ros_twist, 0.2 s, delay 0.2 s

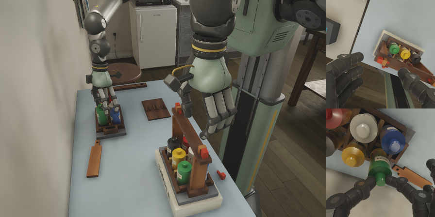R 541 -249 139, 17 9 -98, -26 96 4, 11, tips 0 -15 144, 23 78 145, 0 14 146, -23 78 145. L 454 264 364, 0 0 -100, 9 -100 0, 54, tips 0 37 145, 23 -35 147, 0 -35 147, -23 -35 147. Base. Camera 717 552 657, -42 -71 -57, -86 51 0

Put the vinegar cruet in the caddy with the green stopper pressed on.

right_twist: {linear: {x: 0.000, y: -0.001, z: -0.026}, angular: {x: 0.00, y: 0.00, z: 0.00}}
right_gripper: {position: 0.000}
right_thumb: {thumb_x: 0.000, thumb_y: 0.000, thumb_z: 0.000}
right_index: {index_x: 0.000, index_y: 0.000, index_z: 0.000}
right_middle: {middle_x: 0.000, middle_y: 0.000, middle_z: 0.000}
right_ring: {ring_x: 0.000, ring_y: 0.000, ring_z: 0.000}
left_twist: {linear: {x: 0.000, y: 0.000, z: 0.000}, angular: {x: 0.00, y: 0.00, z: 0.00}}
left_gripper: {position: 0.054}
left_thumb: {thumb_x: 0.000, thumb_y: 0.000, thumb_z: 0.000}
left_index: {index_x: 0.000, index_y: 0.000, index_z: 0.000}
left_middle: {middle_x: 0.000, middle_y: 0.000, middle_z: 0.000}
left_ring: {ring_x: 0.000, ring_y: 0.000, ring_z: 0.000}
cmd_vel: {linear: {x: 0.000, y: 0.000}, angular: {z: 0.00}}
